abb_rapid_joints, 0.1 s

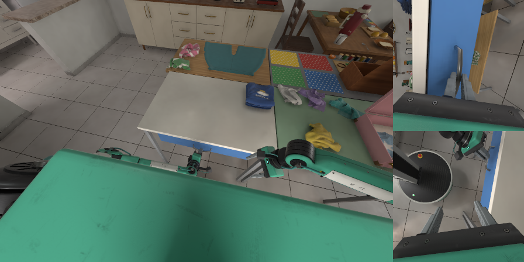R joints 49 67 -80 137 -114 62 139, 342 -193 923, 1 37 -93, 94 31 13, 70. L joints 25 29 -93 98 -42 -67 13, 453 56 719, 87 -14 -46, -46 5 -89, 11. Torso joints 728. Base. Head 12 58. Camera 121 14 1504, 52 11 -85, 21 -98 0
T_ROB_R: MoveAbsJ [48.9,66.9,-80.4,137.4,-114.4,62.0,139.1], vmax, fine, tool0;
T_ROB_R: g_MoveTo 69.5;
T_ROB_L: MoveAbsJ [25.1,28.5,-92.9,97.6,-42.3,-67.5,13.2], vmax, fine, tool0;
T_ROB_L: g_MoveTo 11.5;
Set_torso [727.8];
Set_base [0.0,0.0,0.0];
Set_head [11.9,58.0];

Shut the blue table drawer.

T_ROB_R: MoveAbsJ [48.9,66.9,-80.4,137.3,-114.3,61.9,139.0], vmax, fine, tool0;
T_ROB_L: MoveAbsJ [25.4,28.3,-92.8,97.2,-42.3,-67.1,12.9], vmax, fine, tool0;
T_ROB_L: g_MoveTo 0.0;
Set_base [0.2,-0.1,0.0];
